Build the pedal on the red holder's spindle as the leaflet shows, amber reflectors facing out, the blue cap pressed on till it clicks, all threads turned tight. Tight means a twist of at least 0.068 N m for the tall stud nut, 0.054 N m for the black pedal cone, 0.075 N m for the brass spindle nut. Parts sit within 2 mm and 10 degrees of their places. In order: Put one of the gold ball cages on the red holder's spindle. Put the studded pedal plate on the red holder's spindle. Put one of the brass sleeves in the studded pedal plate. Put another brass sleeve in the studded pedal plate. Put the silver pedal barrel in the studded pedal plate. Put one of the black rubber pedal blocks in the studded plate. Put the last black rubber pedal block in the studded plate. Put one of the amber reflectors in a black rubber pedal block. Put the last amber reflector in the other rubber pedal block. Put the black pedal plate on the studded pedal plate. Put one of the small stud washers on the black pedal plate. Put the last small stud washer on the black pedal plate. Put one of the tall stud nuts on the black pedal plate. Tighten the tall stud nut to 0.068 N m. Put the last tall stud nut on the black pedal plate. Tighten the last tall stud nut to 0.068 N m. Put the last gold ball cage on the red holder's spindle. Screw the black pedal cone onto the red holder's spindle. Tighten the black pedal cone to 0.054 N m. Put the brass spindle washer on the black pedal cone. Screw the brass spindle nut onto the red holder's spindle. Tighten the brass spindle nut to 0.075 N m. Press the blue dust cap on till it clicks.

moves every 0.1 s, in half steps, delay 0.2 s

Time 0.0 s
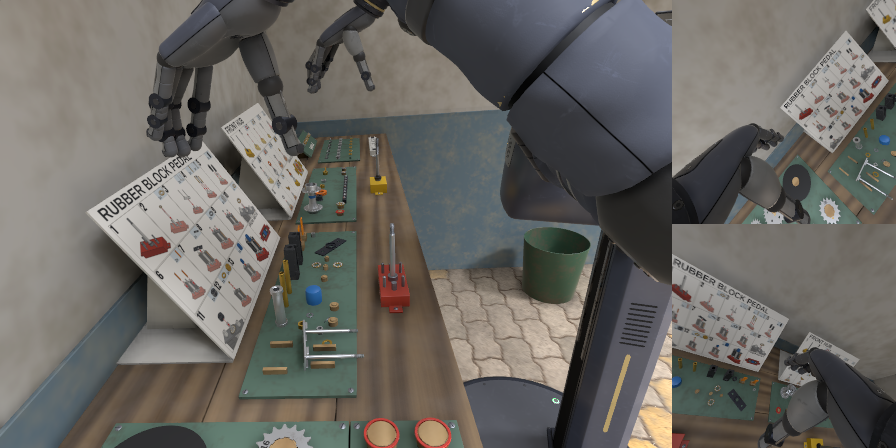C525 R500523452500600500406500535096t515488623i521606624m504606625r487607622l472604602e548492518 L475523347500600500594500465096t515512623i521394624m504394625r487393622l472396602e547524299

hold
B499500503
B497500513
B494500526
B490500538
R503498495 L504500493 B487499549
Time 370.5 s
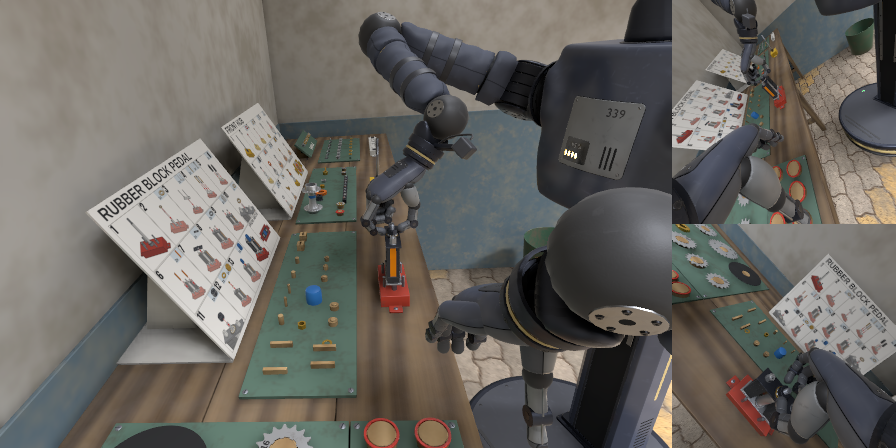C525 R519584413500600501404500471011t518529607i518565607m506544575r490540566l478539560e524504492 L534579322499600500521500402096t515512623i521394624m504394625r487393622l472396602e605566293

hold
hold
Rt500504500i501496500
R499500502t500505500
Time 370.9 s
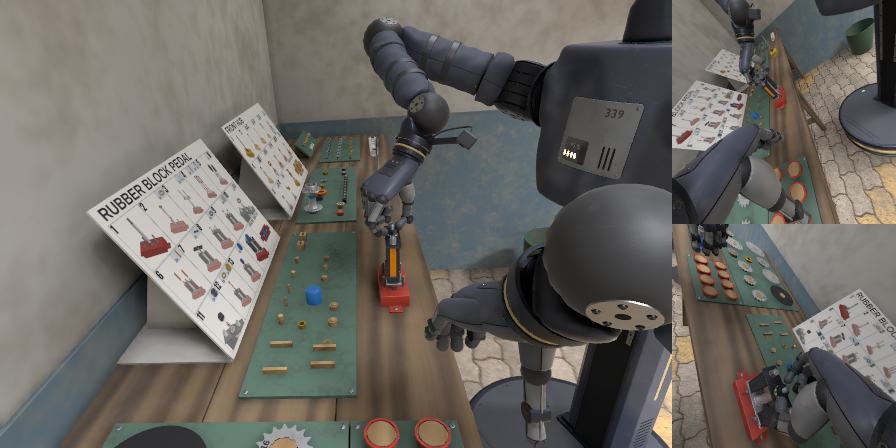C525 R519584413499600500419500441011t518529607i518565607m506544575r490540566l478539560e527505502 L534579322499600500521500402096t515512623i521394624m504394625r487393622l472396602e605566293

Ri501495500
Rt500499500i500495500
Rt500497499i500495500
Rt500501498i500498498m500500499l501500499
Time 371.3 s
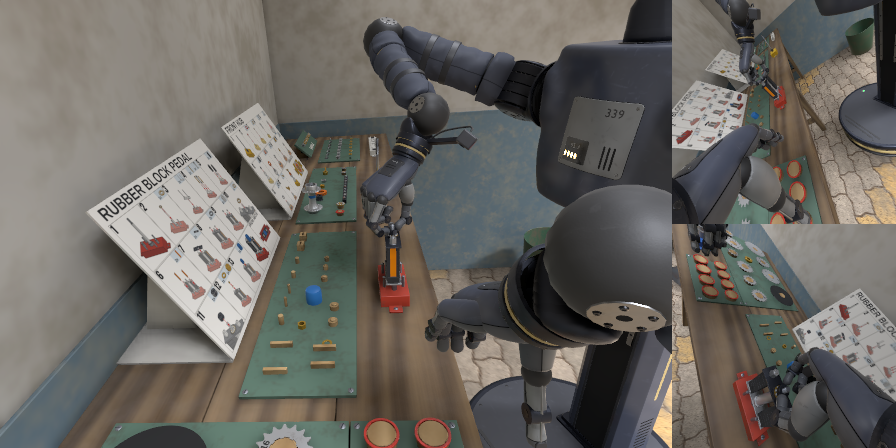C525 R519584413500600500419500442006t518532607i519561608m506544575r490540566l478539560e527505502 L534579323499600500521500402096t515512623i521394624m504394625r487393622l472396602e605566293

Rt500509496i501494496m500500497r500500498l501500498
Rt501515494i502489493r500500497l501500497
R502500501500504500500t501514494i502488493m500500497
R500500500500528500500t501515493i503485492m500500497r500500497l501500497
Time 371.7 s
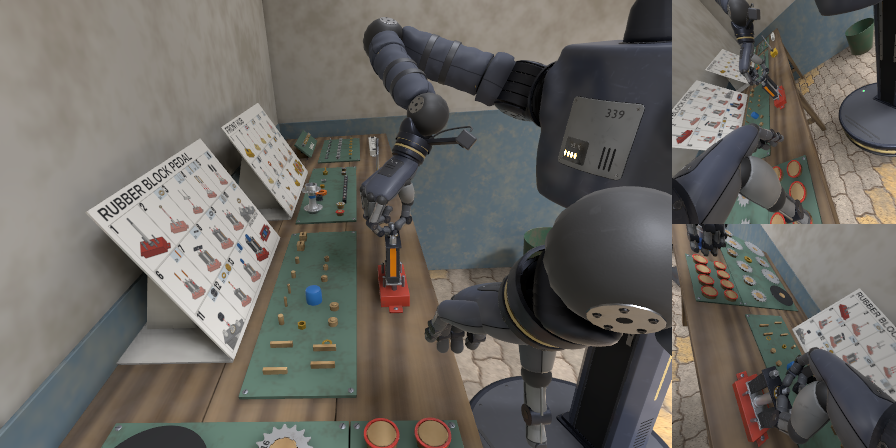C525 R519584413500600500419500442005t518532606i518559607m506544573r490540565l479539559e527505502 L534579323499600500521500402096t515512623i521394624m504394625r487393622l472396602e605566293

R502502501501556498500m500500497r500500497e483492444
R501502503500568500500m500500497l500500498
R501502503500572500500t503515492m500500497r500500497l500500498e484488424
R502502501500572500500
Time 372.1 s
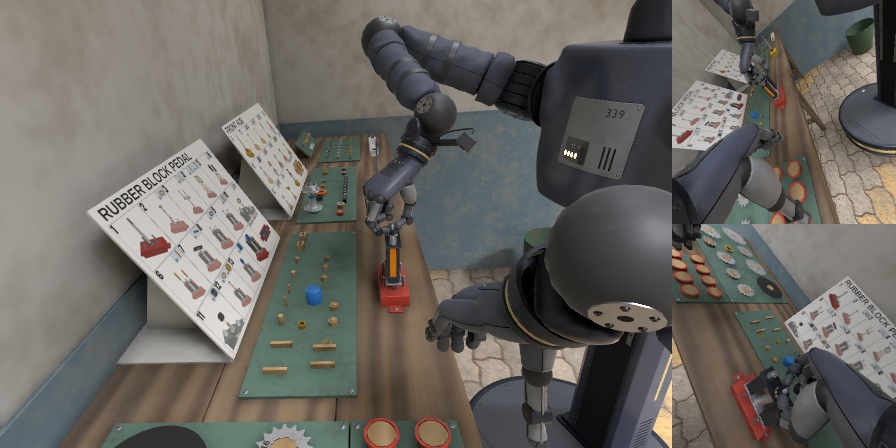C525 R519584413500600500406500466004t516533606i519559608m506544569r490540561l479539555e524504493 L534579322499600500521500402096t515512623i521394624m504394625r487393622l472396602e605566293

R502502504501572498500m500500497r500501497l500501498e492496422
R501504506501572498500t508515491m500500497l500501498
R503504507500568500500
R504504509502542501500t510515491m500501498r499501499l500501499
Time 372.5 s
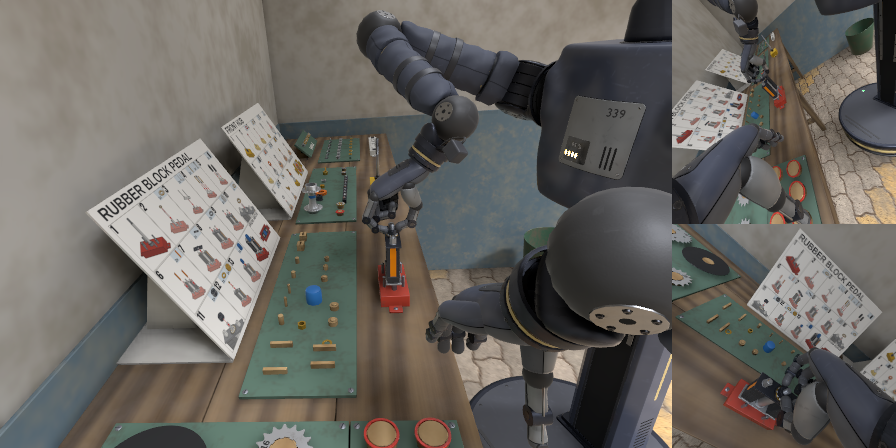C525 R519584413500600499401500512004t511533607i519560608m506544566r490540559l479540553e522503480 L534579322499600500521500402096t515512623i521394624m504394625r487393622l472396602e605566293

R504504509t506512494i501488493
R504502509501502498500t501504498i500496498m500500501r500501500
R504502509499492497500t499499500i500501500r501499501l500499501
R503504511501462498500t499497501i500502500e504494535
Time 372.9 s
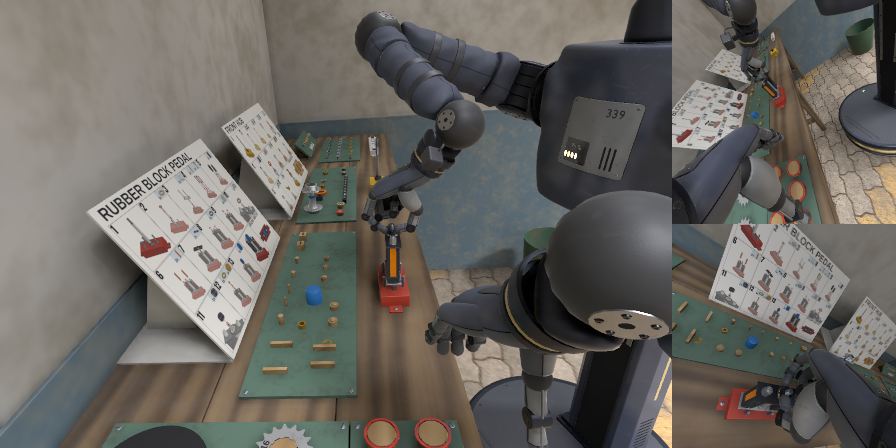C525 R519584412499600500409499542004t513533606i519560608m506545563r490541557l478541552e521503472 L534580322499600500521500402096t515512623i521394624m504394625r487393622l472396602e605566293

R503504511501434498500t499496500i500504500e507492561
R500500507498420499500t499496501e510496582
R499500502498416499500t499497500i500503500
R498500499500416500500t501500500i499502500m500499503r500500502l501500502
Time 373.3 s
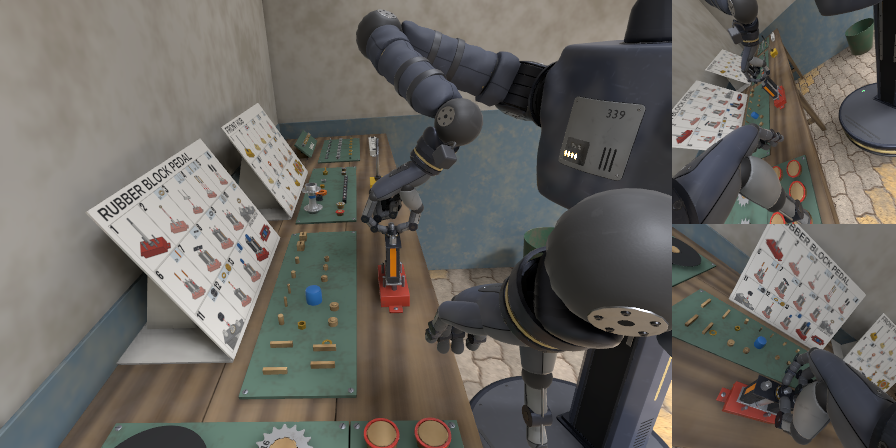C525 R520584414500600501400500509008t512530607i519563608m506544565r491540558l478540553e522502483 L534579323499600500520500402096t515512623i521394624m504394625r487393622l472396602e605566293

R499498497499422502500t504501500m500499506r499500504l500500502e518514584 L501500498
R500498500497450501500m500500506r499499504l501499505
Rt504500500m500500506r500498503l500499504
R498500499500496500500i499500499r500500502l500499504
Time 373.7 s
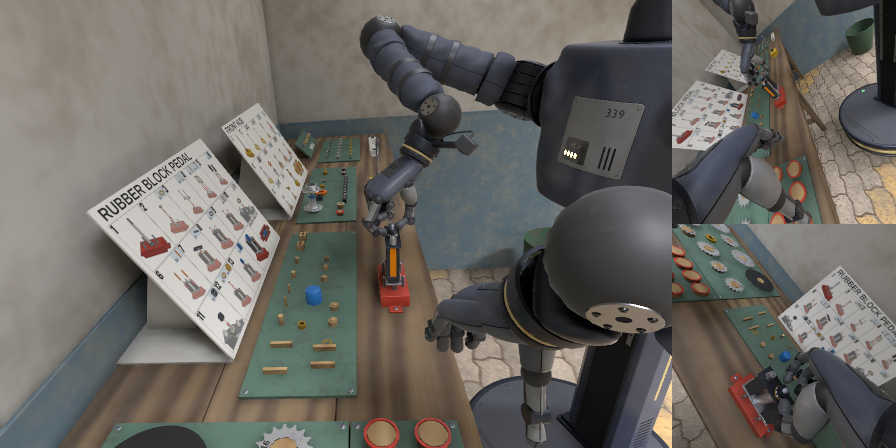C525 R519584413500600501409500458010t513529607i519565608m506543568r491540560l479540554e525505497 L534579323499600500521500402096t515512623i521394624m504394625r487393622l472396602e605566293

Rr500500502l500500502
Rm500500501
R502500501500498500500r500500502
R502498501500488500500l500500501
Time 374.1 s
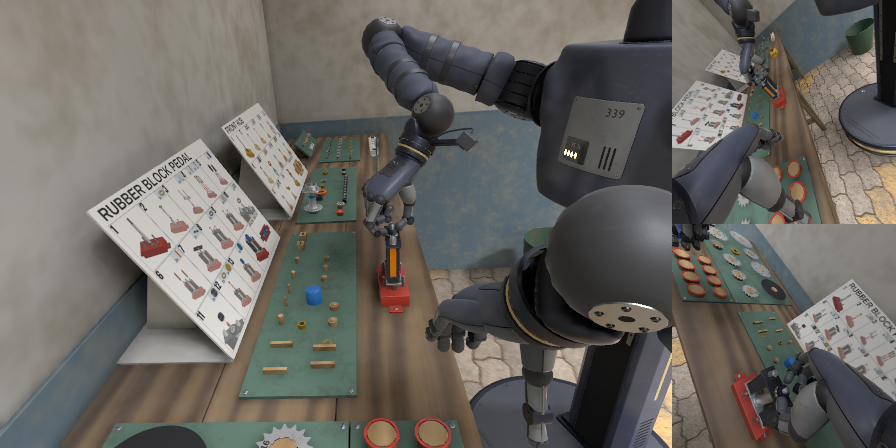C525 R519584413500600500413500450010t517529607i518565608m506543573r490540563l478539559e526505500 L534579322499600500521500402096t515512623i521394624m504394625r487393622l472396602e605566293

R500498500500480500500
R498500499500486500500r500501501
hold
hold
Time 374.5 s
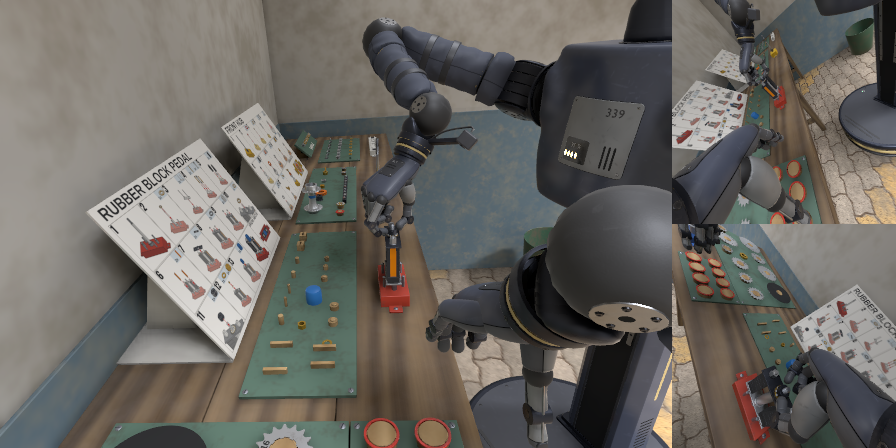C525 R519584413500600501418500443010t517529607i518565607m506543574r490539565l478539560e526506502 L534579322499600500521500402096t515512623i521394624m504394625r487393622l472396602e605566293

Rt500504499i500496500
Rt500505499
R501500503t500505500i500495501
Rt500499500i500495500
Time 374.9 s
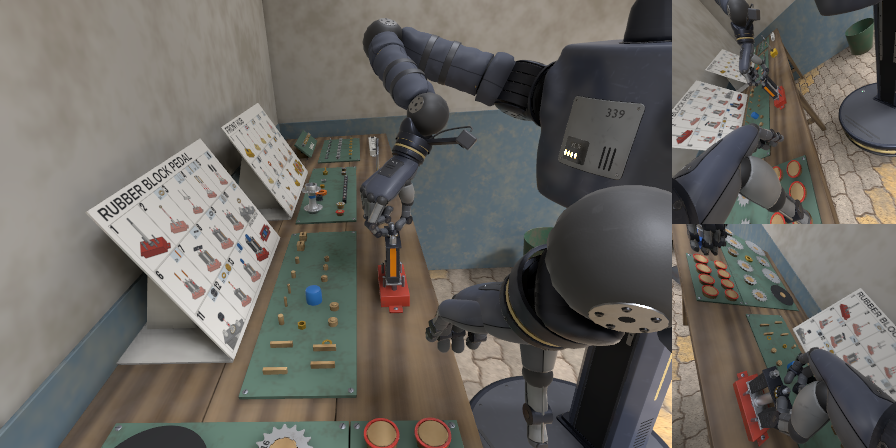C525 R519584413500600501419500442007t517531606i518562608m506543574r490540566l478539560e526506502 L534579322499600500521500402096t515512623i521394624m504394625r487393622l472396602e605566293

Ri500497500
Rt501504497i501495497m500500499r500500499l501500499
Rt501511494i502491494m500500497r500500497l501500497
Rt501509496i502493496
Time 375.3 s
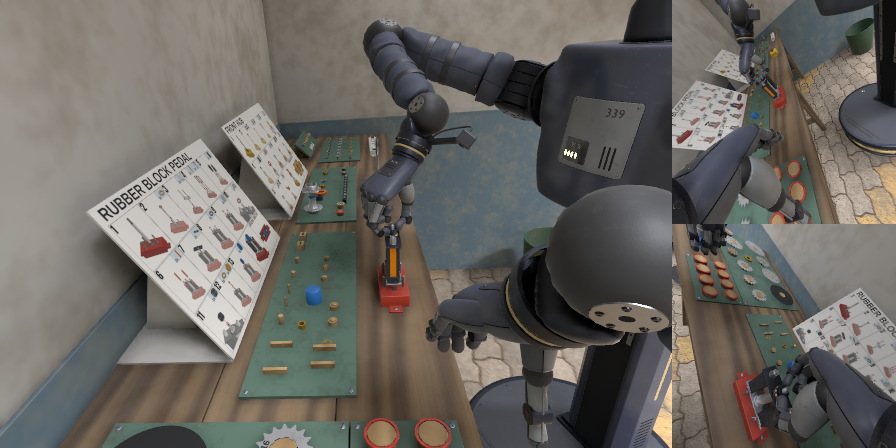C525 R519584413500600501419500442006t518531606i518560608m506543574r490540566l478539560e526506502 L534579322499600500521500402096t515512623i521394624m504394625r487393622l472396602e605566293

R500498500498504499500t500507497i501494497m500500497r500500497
R500500500500528500500t500508497i501493497m500500497r500500497l501500497
R503500499500556500500t500509496i501491496m500500497e484486443
R503500499500568500500t500506497i501493497m500500497r500500497
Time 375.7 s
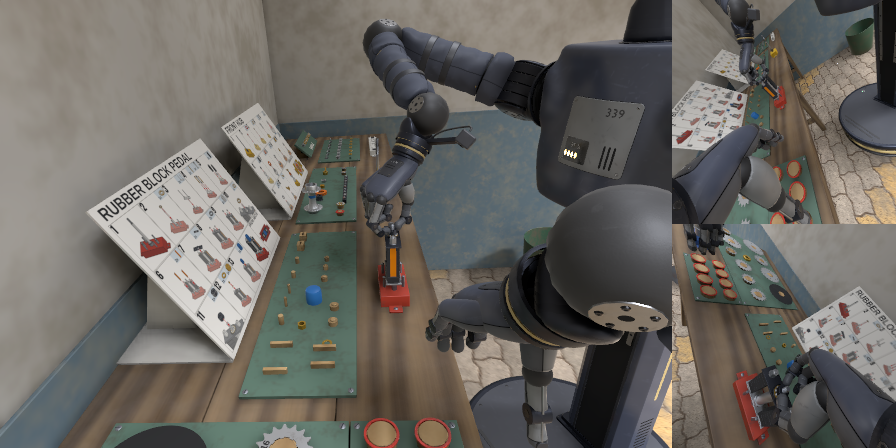C525 R519584414501600500416500445004t518532606i518560608m506543570r490540563l479539557e526506502 L534579323499600500521500402096t515512623i521394624m504394625r487393622l472396602e605566293

R502500501500570500500t502507497i501492496m500500497r500500497l500500498
R501500503500570500500t504508496i502491495m500500497l500500498e489492423
R502502501500570500500t504510495i502489494m500500497r499501498
R501502498502572501500t505511494m500501498r499501498l500501498
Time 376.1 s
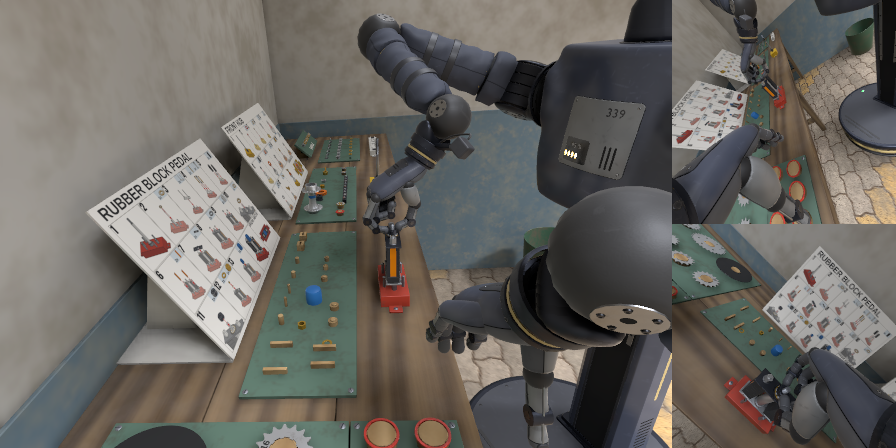C525 R519584414500600500400500492004t515533606i518560608m507543566r491540559l479539554e523504489 L534579322499600500521500402096t515512623i521394624m504394625r487393622l472396602e605565293

R502500497502566501500t505513493i502487493m500501498e494500437
R500500496500540500500t506514492i503487492r500501499
R500500496501514498500t505511494i502489494m500501499l500501500
R499500494501500498500t502504498i501496498m500500501l500500501
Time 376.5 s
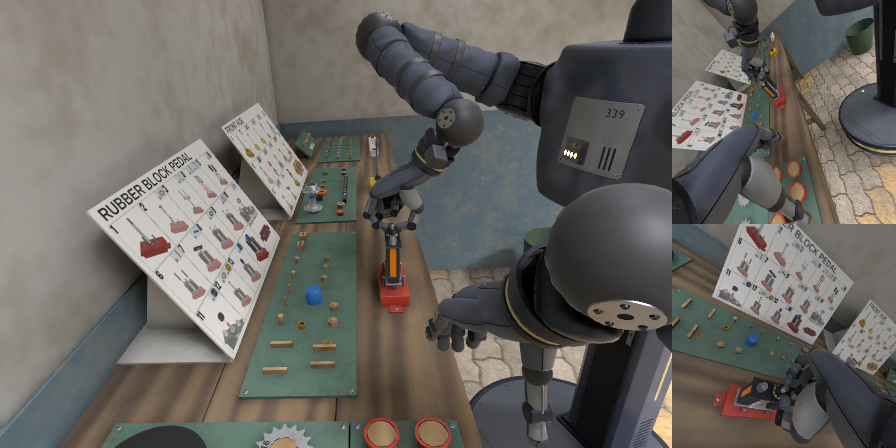C525 R520584414499600500408499540003t513533606i518559608m507544563r490541557l479540552e521503475 L534579323499600500520500402096t515512623i521394624m504394625r487393622l472396602e605566293

R499502494500490500500t500499500i499501500r500499500
R498502496498462499500t501497500i500502500m500499501l500499500
R498502496498432499500t501495502i500503500
R497500498500418500500t501496500i500503500e509498576
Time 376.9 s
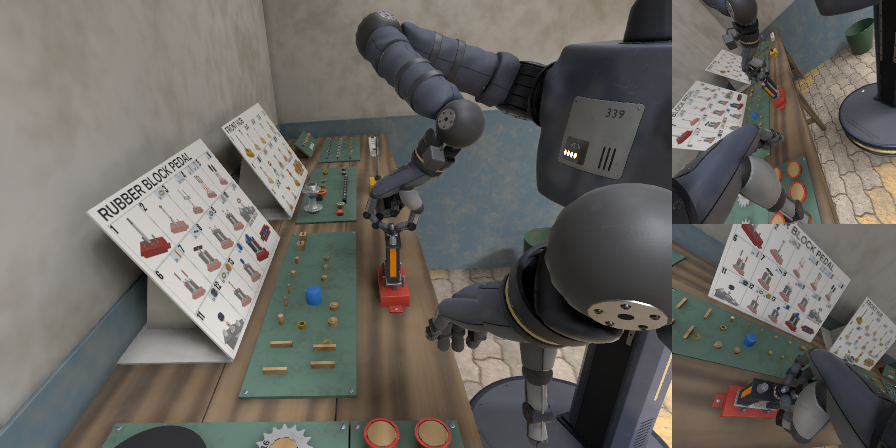C525 R520584414500600500407500536004t513533606i518560608m506544564r490541557l478540552e521503473 L534579323499600500521500402096t515512623i521394624m504394625r487393622l472396602e605566293

R497500501500416500500t500497500
R500500500500418500500t501500499i499502500m500500502r500500502l501500502e517508591
R500500500500424500500t502501500m500500506r500501505l501499503
R500498500498452499500t503501500m500500506l501499505
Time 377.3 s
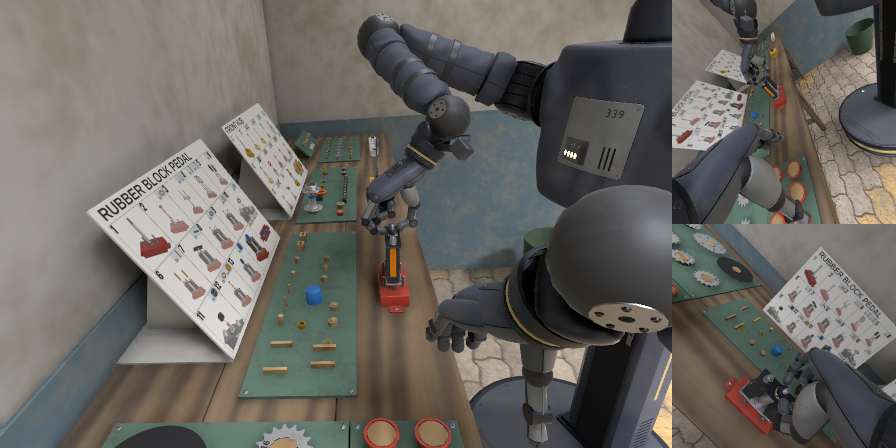C525 R519584413500600501405500470011t514528606i518564608m507544564r490540557l478540552e524504493 L534579322499600500521500402096t515512623i521394624m504394625r487393622l472396602e605566293

R500498500498482499500m500500506r500500503l500500503
Rm500500505r500500502l500500502
Rt501500500r500500502l500500502
R500498500r500500502
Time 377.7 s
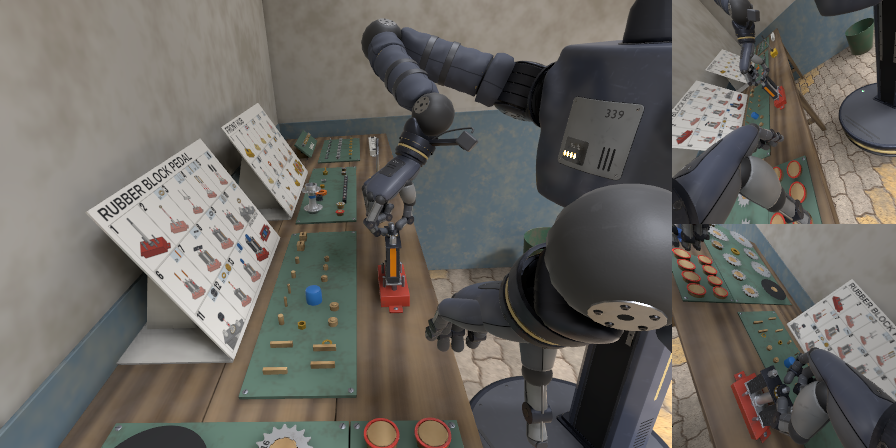C525 R519584413500600500413500450010t517529606i517565608m507543571r490541562l479539556e525506500 L534579323499600500521500402096t515512623i521394624m504394625r487393622l472396602e605566293

R499486502r500500502
R498472499t500499500i500501500r500500502l500500502
R494464491500504500500e508476495
R486466482500508500500i500501500e504474482
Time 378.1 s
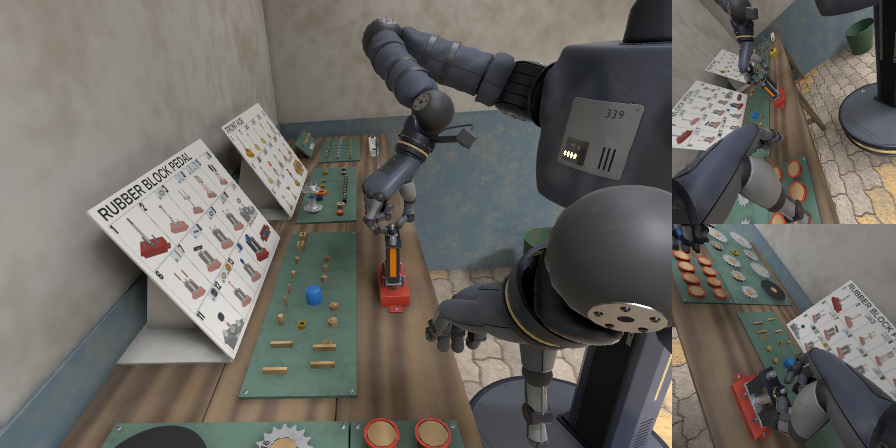C525 R519581413500600500413500450010t517529606i517565608m507543574r490541565l479539559e526504501 L534579323499600500521500402096t515512623i521394624m504394625r487393622l472396602e605566293

R469484462500514500500e491484454
R454508445500520500500e479498428
R447536434500526500500e470516408
R444556432500530500500e469534398
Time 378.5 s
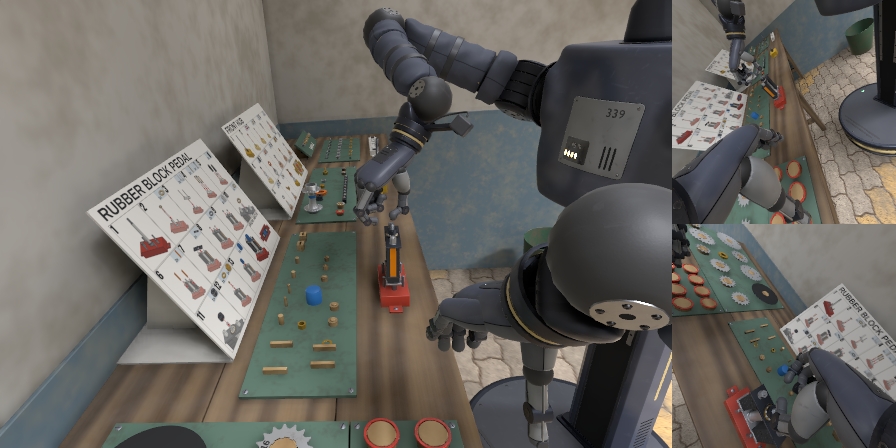C525 R513578406500600500409500459012t517528606i517566608m507543574r490541565l478539560e525501491 L534579323499600500521500402096t515512623i521394624m504394625r487393622l472396602e605566293

R444564432500530500500e475540397
R444564432499530502500
R445564433499530502500
R446566436499530502500e490570414
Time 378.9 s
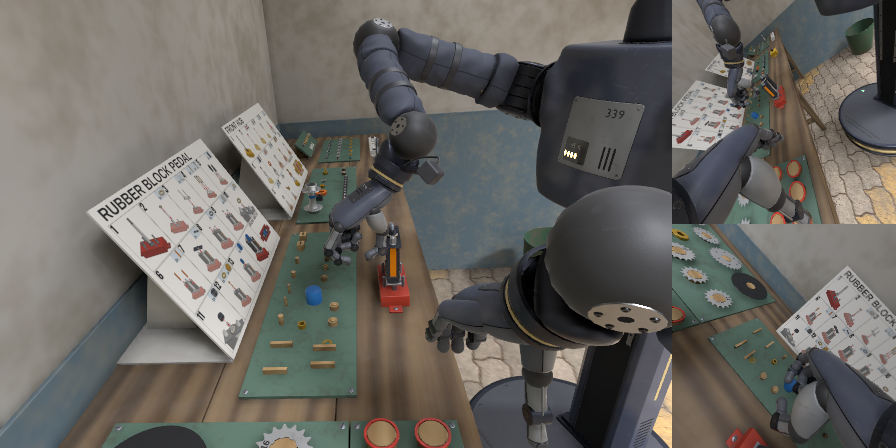C525 R500590391501600500402501481012t517528606i517566608m507543574r490541565l478539560e519509470 L534579322499600500521500402096t515512623i521394624m504394625r487393622l472396602e605566293

R453562443501526503500e494578426
R462554455501522503500
R476544474499514502500
R490532489499506502500
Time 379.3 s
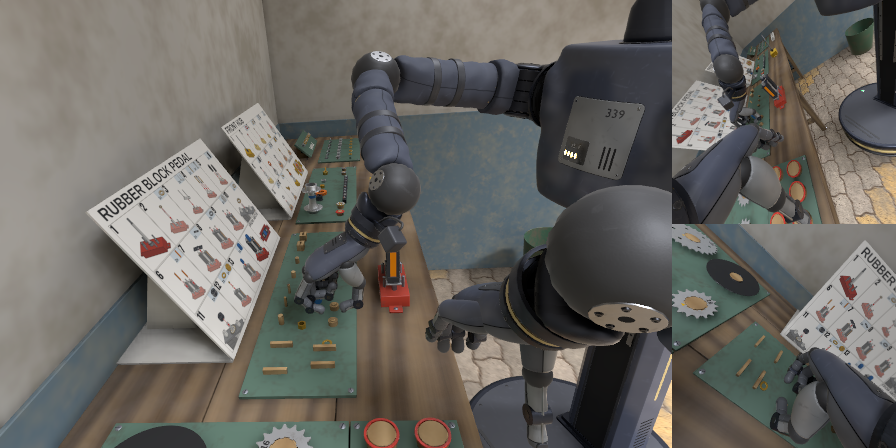C525 R490604378501600501400501501012t517528606i517566608m507543574r490541565l478539560e518524453 L534579322499600500521500402096t515512623i521394624m504394625r487393622l472396602e605565293

R497518498499502502500
hold
hold
hold
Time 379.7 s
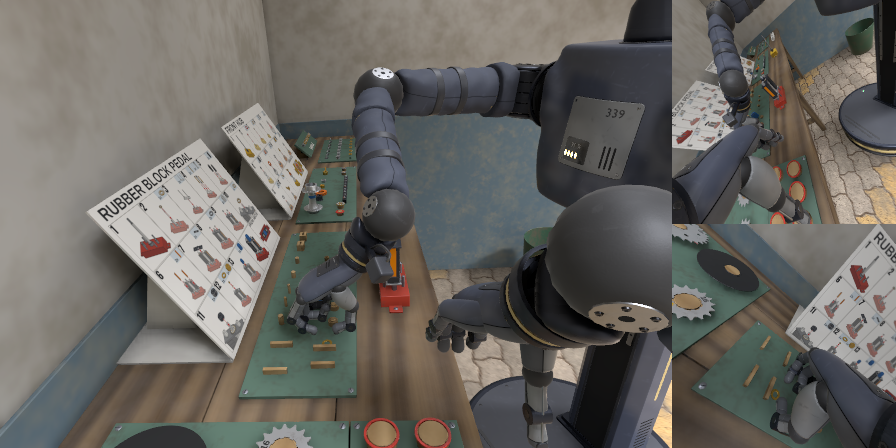C525 R488608377500600500400500504012t517528606i517566608m507543574r490541565l478539560e518528450 L534579322499600500521500402096t515512623i521394624m504394625r487393622l472396602e605566293

hold
R500506500
R500516500
R500522500
R500522500
R500518500
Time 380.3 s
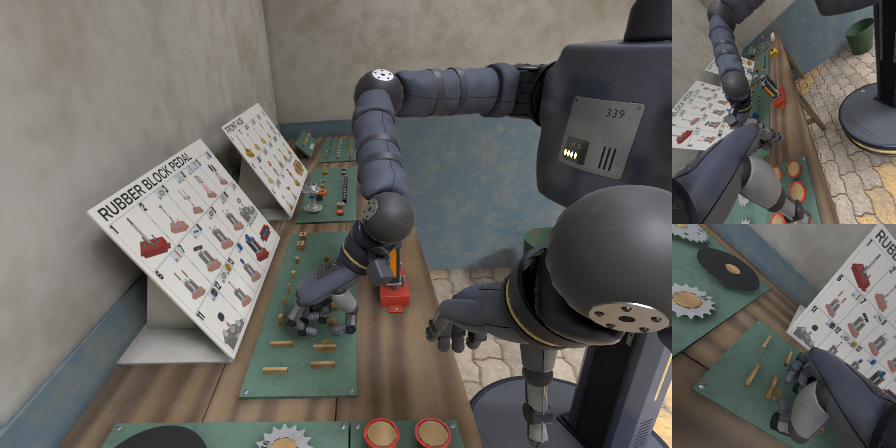C525 R489611377500600500400500504012t517528606i517566608m507543574r490541565l478539560e518530450 L534579322499600500521500402096t515512623i521394624m504394625r487393622l472396602e605566293

R502512501
R502506501
hold
Rt500504500i500496500
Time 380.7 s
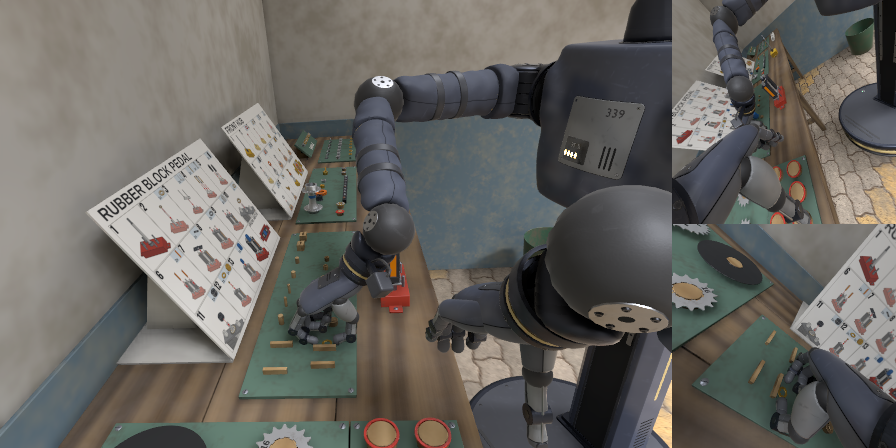C525 R488614376500600500400500504011t517528606i518566608m507543574r490541565l478539560e518531449 L534579322499600500521500402096t515512623i521394624m504394625r487393622l472396602e605566293

Rt500505500i500495500
hold
Ri500496501
Ri500496501
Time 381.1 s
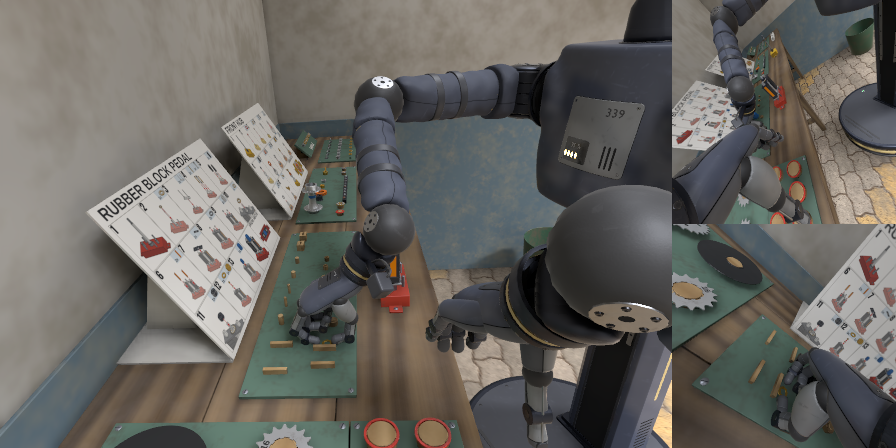C525 R488614376500600500400500504006t517532606i518562607m507543574r490541565l478539560e518532449 L534579322499600500521500402096t515512623i521394624m504394625r487393622l472396602e605566293

Rt500501500i500496501
Rt500502500i500495500
Rt500500499i500499499
Rt501503498i501497498m500500498r500500498l501501498
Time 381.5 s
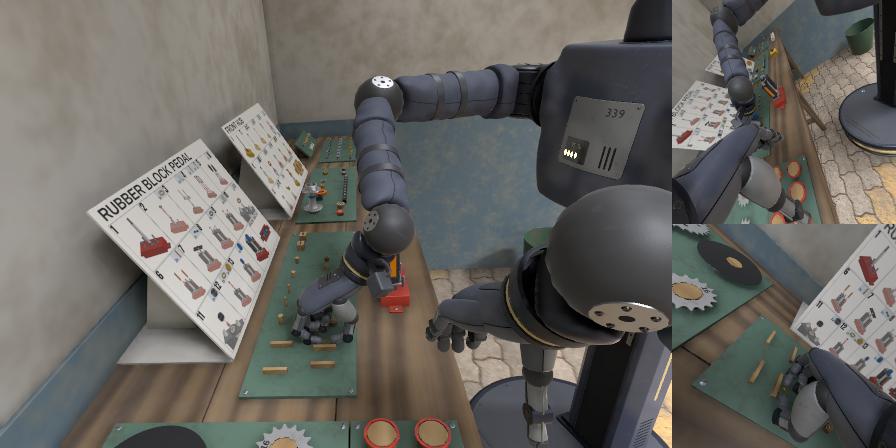C525 R488613377500600500400500504003t517533607i518559608m507543574r490541565l478539560e518531449 L534579322499600500521500402096t515512623i521394624m504394625r487393622l472396602e605566293

Rm500500497r500500497
Rt501504498i501496499m500500497l501501497
Rm500500497r500500497l500500497
Rm500500497r500500497
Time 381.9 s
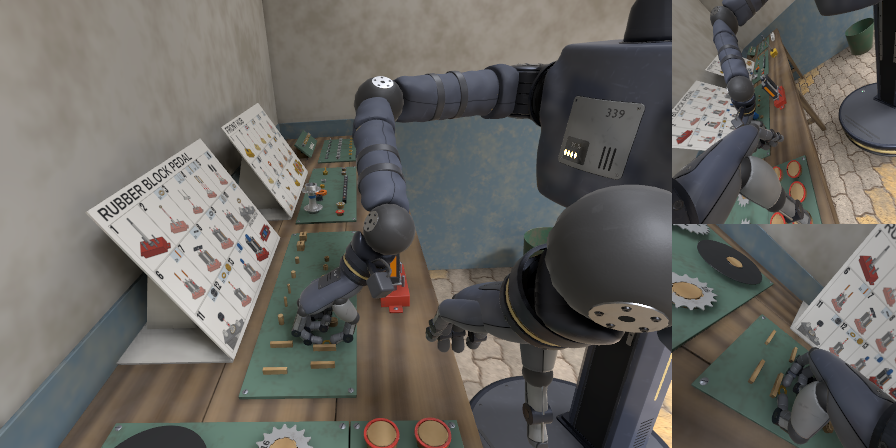C525 R489614377500600500400500504003t518533606i519559608m507544571r490541563l479540558e518532449 L534579323499600500521500402096t515512623i521394624m504394625r487393622l472396602e605566293

Rm500500497l500500498
Rm500500497r500500497l500501498
R500502500
R500496500m500500497r499501498l500501498
R500488500
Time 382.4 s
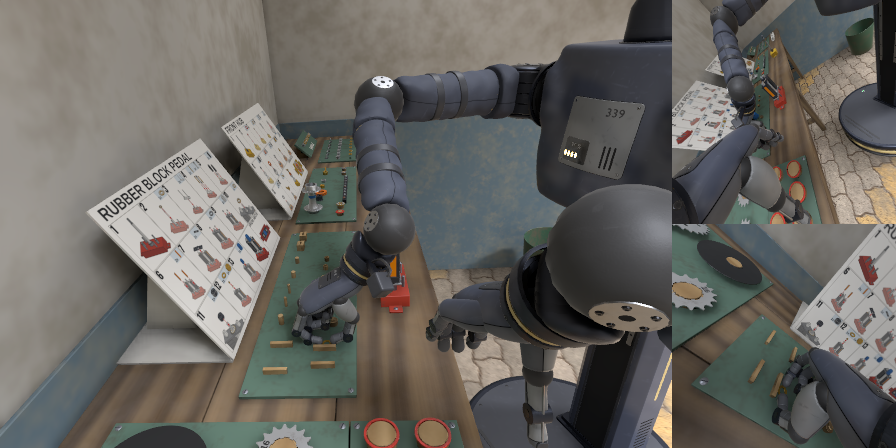C525 R488614377500600500400500504003t518533606i519559608m507544567r490541559l479540554e518531449 L534579323499600500521500402096t515512623i521394624m504394625r487393622l472396602e605566293

R500480500
R503476502t500503499m500501499r500501499e501478503
R506472509500498500500t500502499i500497498m500501501r500501500
R510468514500496500500m500500502r500500501l501500501
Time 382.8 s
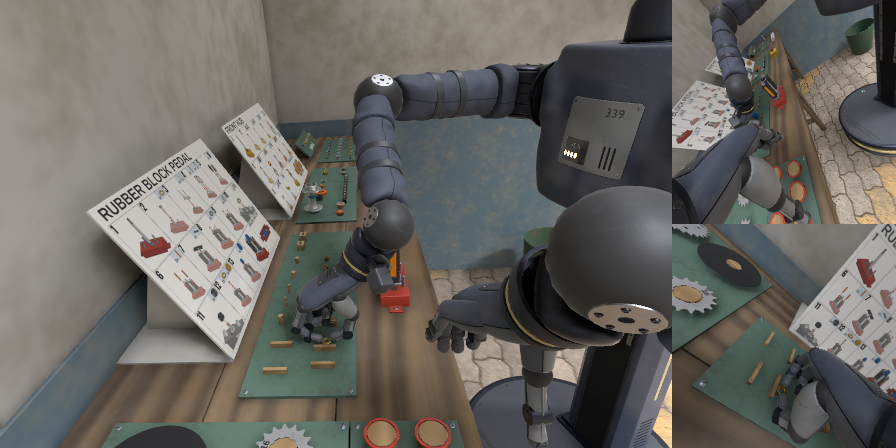C525 R489611377500600500400500504003t518533606i519559608m507544565r490541558l478541553e518529450 L534579322499600500521500402096t515512623i521394624m504394625r487393622l472396602e605566293

R521460527500492500500r500500502
R532450539500488500500m500500502
R541440552500486500500
R548436559500484500500e503444570
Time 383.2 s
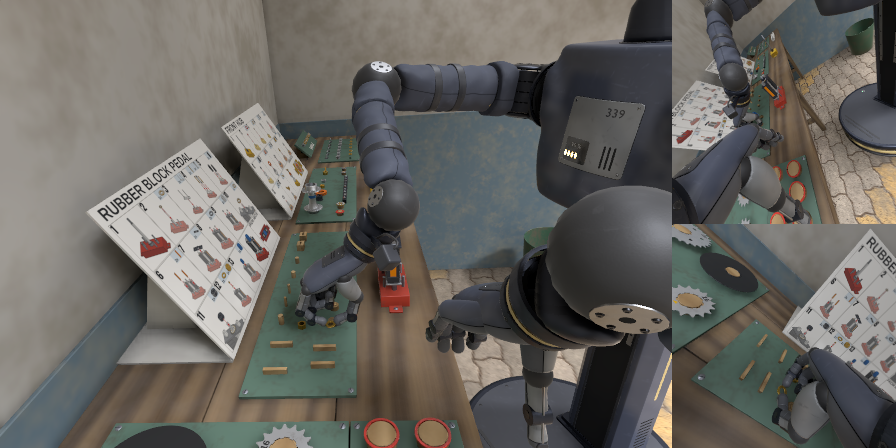C525 R492603381500600500400500499003t518533607i518559608m507544566r490542559l479541554e517522458 L534579322499600500521500402096t515512623i521394624m504394625r487393622l472396602e605566293

R549434561501482498500l500499501e508444578
R549434561501482498500e512450578
R549434561501484498500t501503498i501496498m500500499l500500499e517454579
R552436561501484498500t500504498i501495498m500500498r500500499e522458578
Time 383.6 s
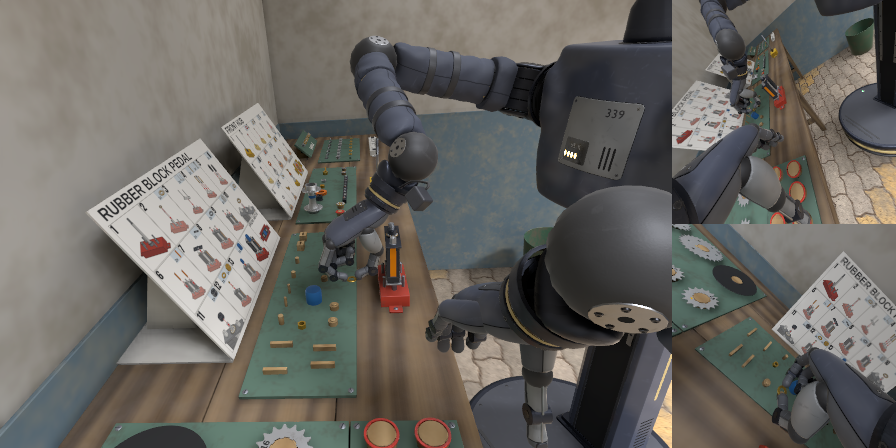C525 R503589393500600500401500487003t518533607i518559608m507544567r490542560l479540554e519510474 L534579322499600500521500402096t515512623i521394624m504394625r487393622l472396602e605566293

R552448561501484498500r500500498e523468576
R548464559501484498500l500501499e523480569
R540486549501488498500m500500499
R529504537501492498500
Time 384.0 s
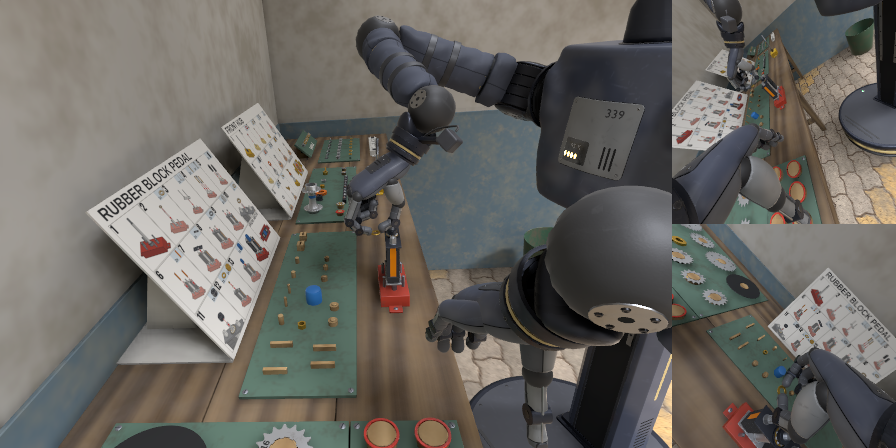C525 R514577407500600500403500475003t517533607i518559608m507544566r490542558l478541553e524503491 L534579322499600500521500402096t515512623i521394624m504394625r487393622l472396602e605566293

R515516521
R507518507t500502499i500497498m500500501
R502512501m500500502r500500501l501499501
Rr500500502
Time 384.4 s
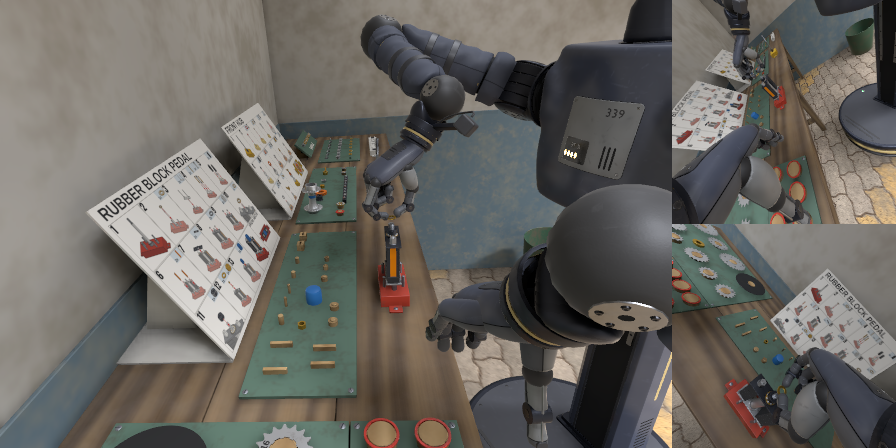C525 R519577413500600500405500470003t517533607i518559608m507544565r490542558l478541553e525504496 L534579323499600500521500402096t515512623i521394624m504394625r487393622l472396602e605566293

Rm500500502l501499502
hold
hold
hold
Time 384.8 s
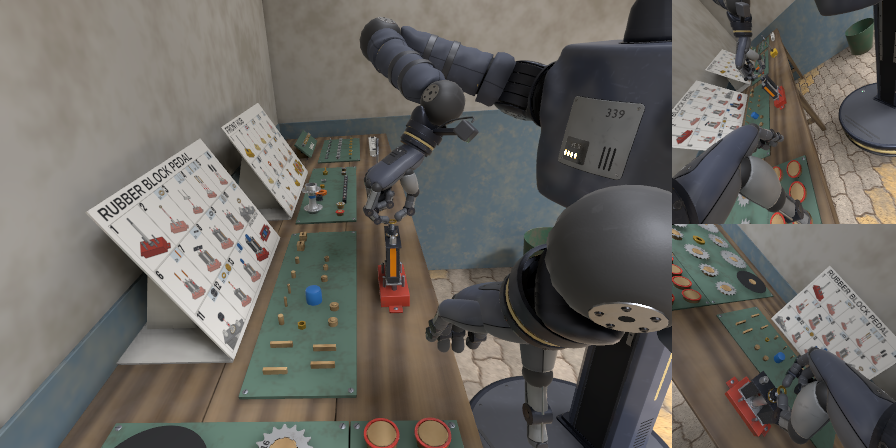C525 R519579413501600500405501470003t517533607i518558608m507544568r490542560l479540555e524505496 L534579322499600500521500402096t515512623i521394624m504394625r487393622l472396602e605566293

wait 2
R499502502
R499506502
R502506501
R502504501
hold
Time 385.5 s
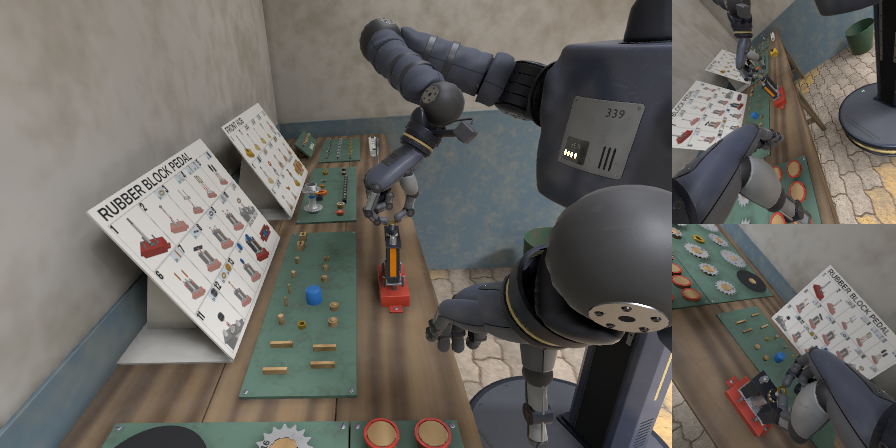C525 R519579414501600500405501470003t517533607i518558608m507544568r490542560l479540555e524506496 L534579322499600500521500402096t515512623i521394624m504394625r487393622l472396602e605566293

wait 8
R500502500
R500504500
R500506500
R500506500
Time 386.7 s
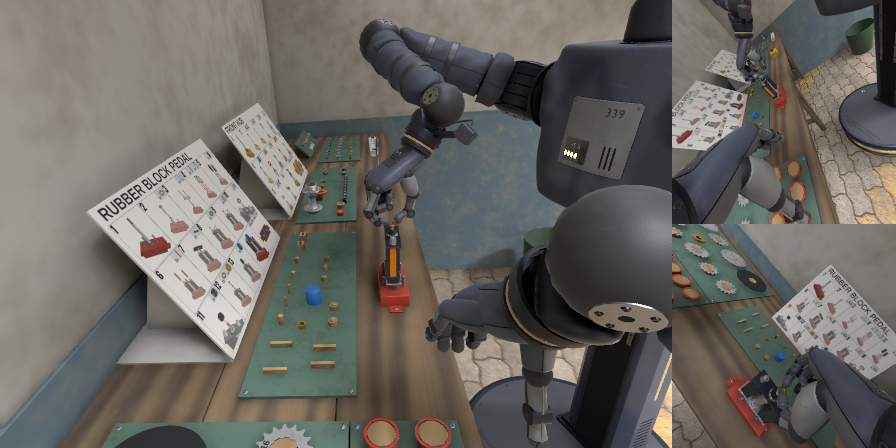C525 R519580414501600500405501470003t517533607i518558608m507544568r490542560l479540555e524506496 L534579322499600500521500402096t515512623i521394624m504394625r487393622l472396602e605566293

R500506500
R500504500
hold
hold
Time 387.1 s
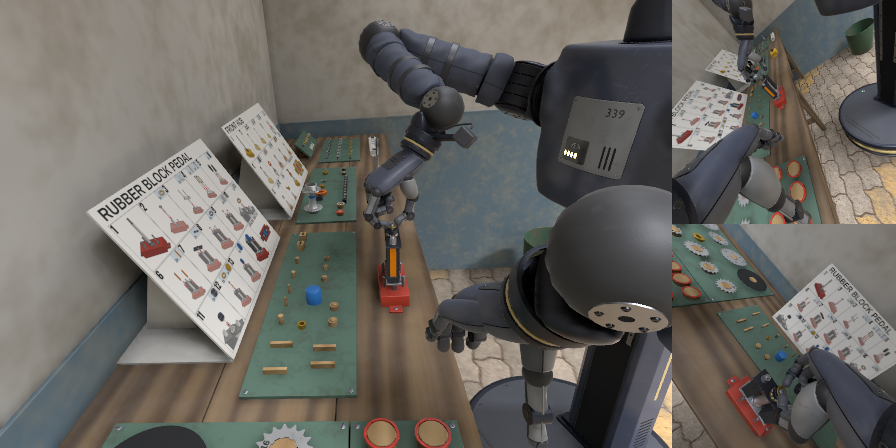C525 R519581414501600500405501470003t517533607i518558608m507544568r490542560l479540555e523507496 L534579322499600500521500402096t515512623i521394624m504394625r487393622l472396602e605566293

Ri500498499
Rt500501500i500499500
Rt500499500i500501500
Rt500497501i500502500
Rt500496500i500504500
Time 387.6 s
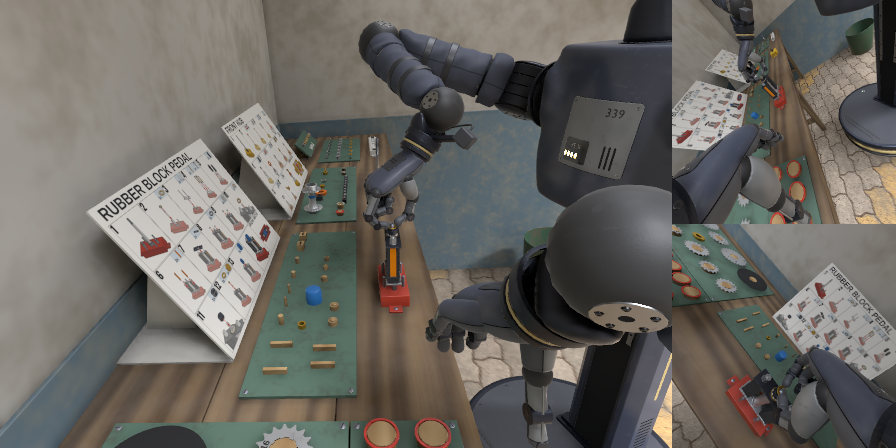C525 R519581414501600500405501470003t517533607i518559608m507544568r490542560l479540555e523507496 L534579322499600500521500402096t515512623i521394624m504394625r487393622l472396602e605566293

Rt500497500i499505500m500500503r500500502l500500502
Rt500499499m500499505
hold
Rm500500503r500500502l500500502
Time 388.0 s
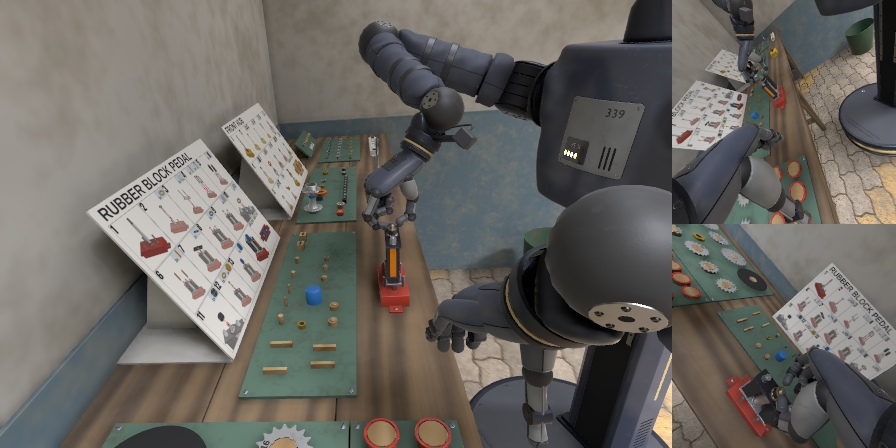C525 R519581414501600500405501470009t517529607i518563608m507544569r490542561l479540555e523507496 L534579322499600500521500402096t515512623i521394624m504394625r487393622l472396602e605566293

Rm499500502
Rr500500502l500500502
hold
Rm500500501r500499501
R500498500r500499501l501499501
R500486500499498502500
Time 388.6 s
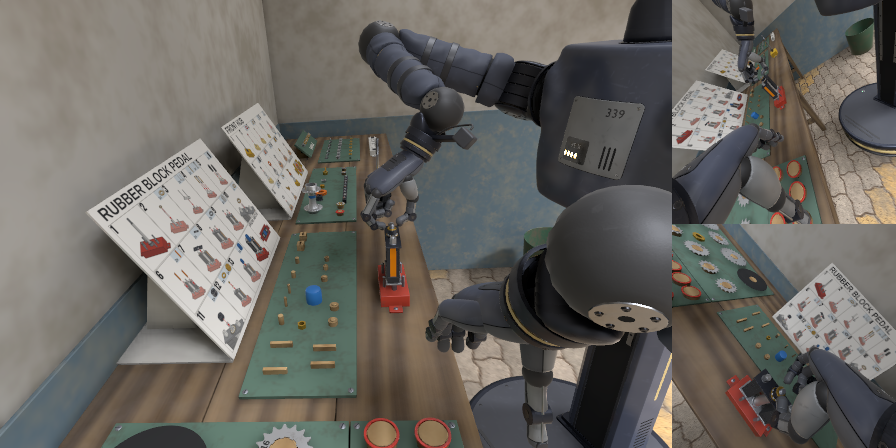C525 R519581414501600500405501470009t518530606i517564608m506543574r490542564l478540558e523507496 L534579322499600500521500402096t515512623i521394624m504394625r487393622l472396602e605566293

R498474499t500499500i500501500r500499501
R493474496500492500500
R485482490500484500500
R476492485500474500500t500499500e507498516
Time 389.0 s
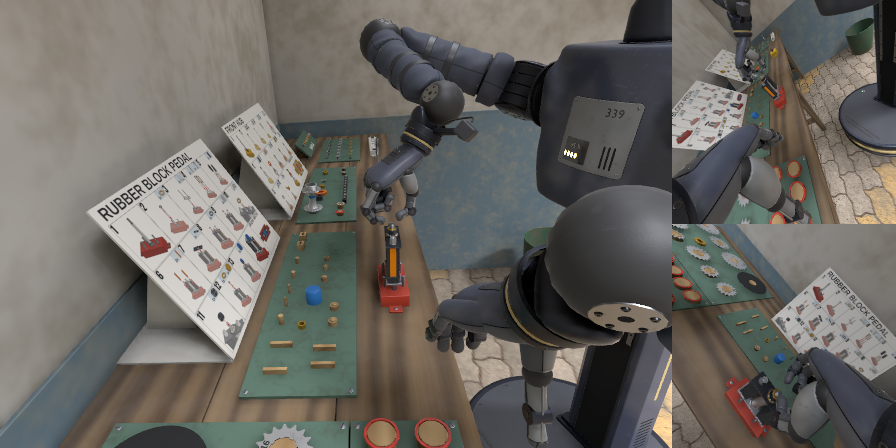C525 R519578413500600500405500468010t518529606i517565608m506543574r490540565l479539559e524506497 L534579322499600500521500402096t515512623i521394624m504394625r487393622l472396602e605566293

R469498481500468500500
R468504480500464500500
R468508480500464500500
R469514481498464499500
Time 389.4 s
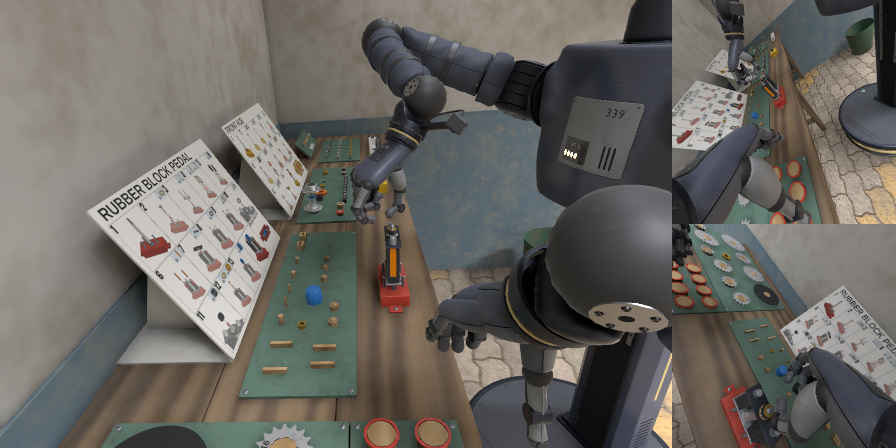C525 R513576410500600500414500450011t518528606i518565608m506543574r490540566l479539559e525505500 L534579322499600500521500402096t515512623i521394624m504394625r487393622l472396602e605566293

R471518482498464499500
R473522483500464500500
R476524482499464502500e494512494
R476524482499464502500
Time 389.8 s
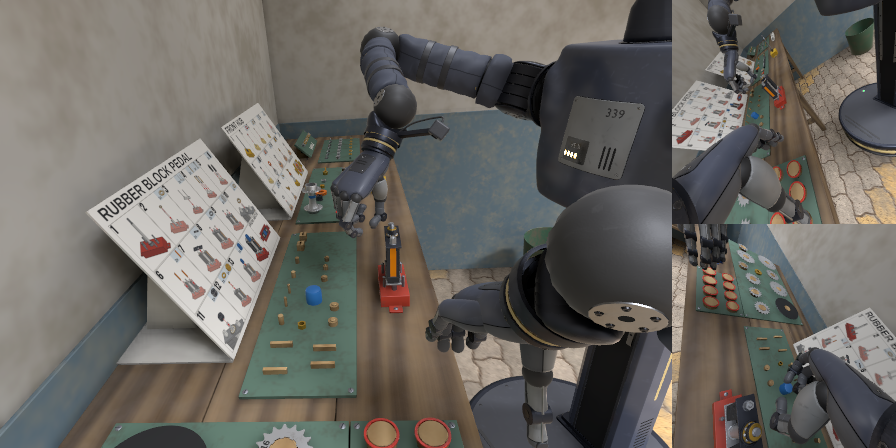C525 R506580406501600501431501428011t518528606i518565608m506543574r490540566l479539559e525510502 L534579323499600500521500402096t515512623i521394624m504394625r487393622l472396602e605566293

R473524483500464500500
R473524483498464499500
R473524483498464499500
R473522483500464500500
